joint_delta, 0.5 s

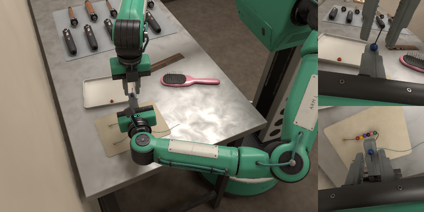R joints 89 -3 -86 67 -96 93 -14, 628 133 154, 6 -1 -100, -99 10 -6, 24. L joints 46 39 -51 79 143 -67 94, 630 127 115, -9 -99 -6, -100 9 4, 0. Torso joints 639. Base. Camera 716 741 789, -18 -62 -76, -95 31 -3

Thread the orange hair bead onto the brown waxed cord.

R524527516511518522484500 L501499500499500500500500 B500500500
